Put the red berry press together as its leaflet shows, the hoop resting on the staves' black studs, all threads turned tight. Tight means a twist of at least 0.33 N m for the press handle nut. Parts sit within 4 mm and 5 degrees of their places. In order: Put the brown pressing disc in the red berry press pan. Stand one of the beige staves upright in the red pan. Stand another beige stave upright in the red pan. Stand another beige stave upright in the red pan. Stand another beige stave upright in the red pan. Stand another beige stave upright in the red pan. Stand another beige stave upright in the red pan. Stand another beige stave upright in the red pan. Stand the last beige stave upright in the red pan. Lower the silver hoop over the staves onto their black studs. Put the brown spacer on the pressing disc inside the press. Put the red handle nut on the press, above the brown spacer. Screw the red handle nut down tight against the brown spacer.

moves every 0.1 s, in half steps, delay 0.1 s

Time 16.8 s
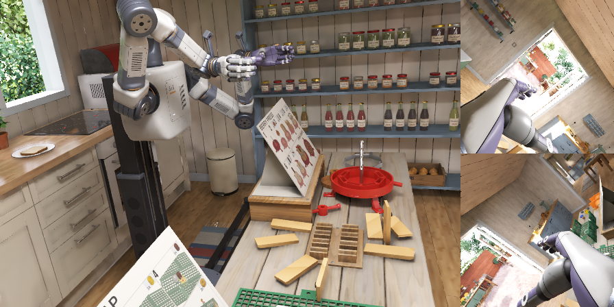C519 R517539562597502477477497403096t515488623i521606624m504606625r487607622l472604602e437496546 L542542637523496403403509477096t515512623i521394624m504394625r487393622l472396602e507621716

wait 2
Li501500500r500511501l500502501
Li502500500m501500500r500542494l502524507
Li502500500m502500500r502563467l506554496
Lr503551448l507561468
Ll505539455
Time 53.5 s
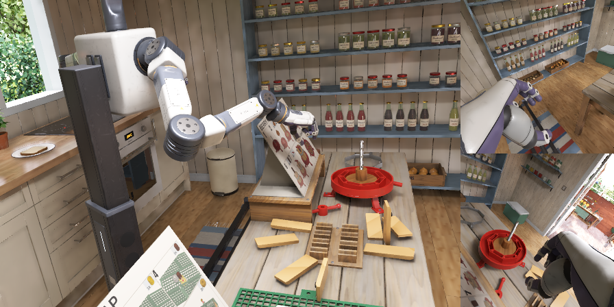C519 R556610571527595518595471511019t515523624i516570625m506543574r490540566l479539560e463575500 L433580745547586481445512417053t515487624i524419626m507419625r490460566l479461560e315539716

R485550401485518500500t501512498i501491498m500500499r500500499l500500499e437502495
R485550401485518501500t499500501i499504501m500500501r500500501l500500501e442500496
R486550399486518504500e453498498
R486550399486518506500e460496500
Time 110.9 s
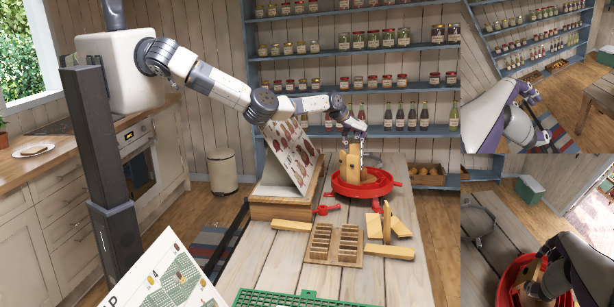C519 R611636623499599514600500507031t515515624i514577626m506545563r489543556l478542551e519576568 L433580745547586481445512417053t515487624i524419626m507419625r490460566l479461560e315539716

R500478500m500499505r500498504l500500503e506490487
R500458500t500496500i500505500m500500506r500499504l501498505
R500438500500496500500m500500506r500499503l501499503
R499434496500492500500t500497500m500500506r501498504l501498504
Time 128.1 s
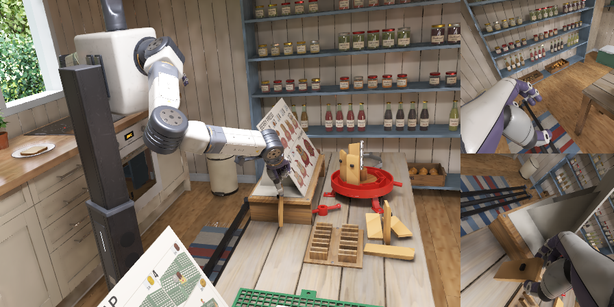C519 R529640553522597499503500600027t516517624i515574625m506544567r490541560l479540555e453567494 L433580745547586481445512417053t515487624i524419626m507419625r490460566l479461560e315539716

R552422508e526536523
R569440514e563514514
R584454518
R595470524500498500500
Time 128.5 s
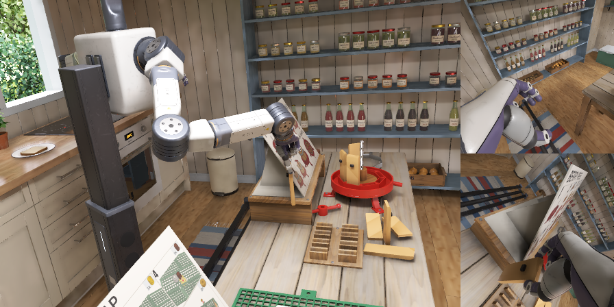C519 R539623555522598499505500600027t516517624i515574625m506544567r490541560l479540555e457573498 L433580745547586481445512417053t515487624i524419626m507419625r490460566l479461560e315539716

R601484532
R598492542500500500500
R592494552500504500500
R579496567501512498500
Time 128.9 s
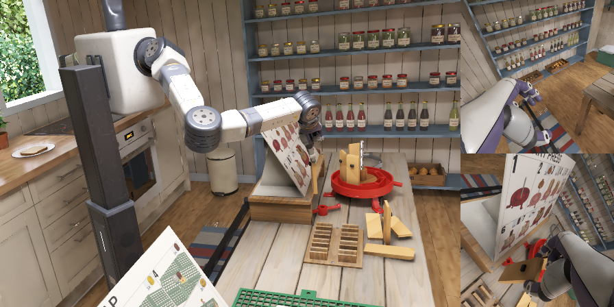C519 R560619562521598499504500600027t516517624i515574625m506544567r490541560l479540555e479570503 L433580745547586481445512417053t515487624i524419626m507419625r490460566l479461560e315539716

R567496580501520498500
R553496592501526498500e566482536
R539494601501530498500e559486540
R524496608500534500500e548504547
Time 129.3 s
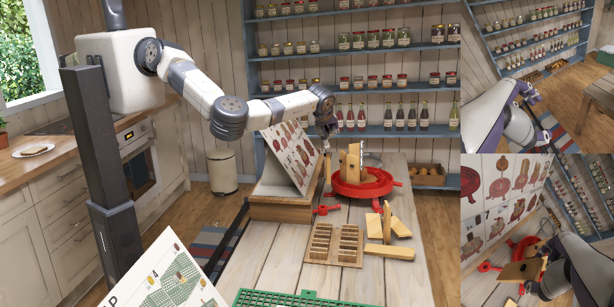C519 R574618577521598496517500599027t516517624i515574625m506544567r490541560l479540555e495566511 L433580745547586481445512417053t515487624i524419626m507419625r490460566l479461560e315540716

R515498612500536500500
R508500614503538499500
R509500612503538499500
R517504600501536498500
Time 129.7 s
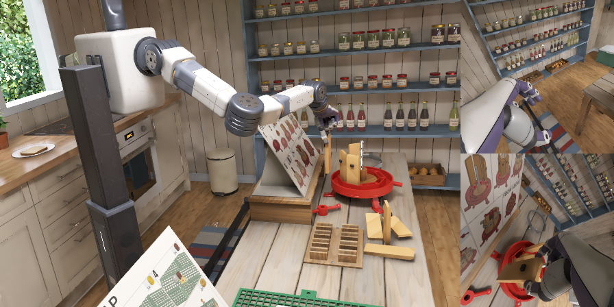C519 R579618599519598491541501591027t516517624i515574625m506544567r490541560l479540555e505570522 L433580745547586481445512417053t515487624i524419626m507419625r490460566l479461560e316539716

R528508582501532498500
R537514562501526498500
R546520540501520498500
R552526514501514498500t499505499l500500499
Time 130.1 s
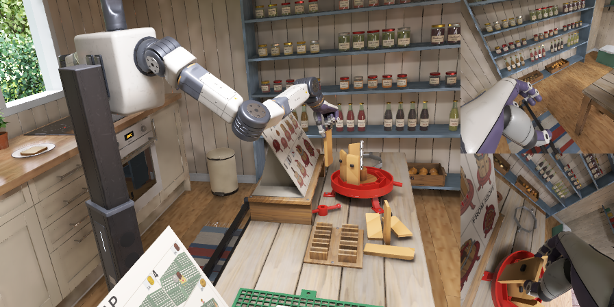C519 R584619617517598487561500579027t516517624i515574625m506544567r490541560l479540555e509579541 L433580746547586481445512417053t515487624i524419626m507419625r490460566l479461560e316539716

R555528499500508500500
R547524490500504500500
R537518489
R525514489
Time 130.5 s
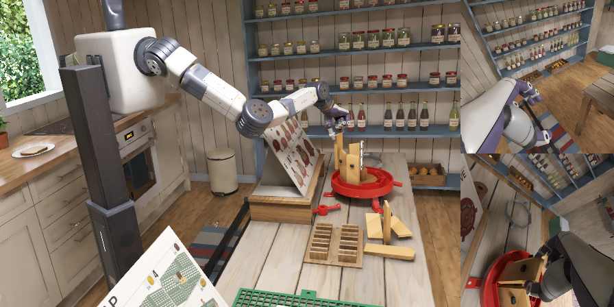C519 R595624618515598486567500574027t515517624i515574625m506544567r490541560l479540554e512580551 L433580745547586481445512417053t515487624i524419626m507419625r490460566l479461560e315539716

R517508493
R508502496
R503500499
hold
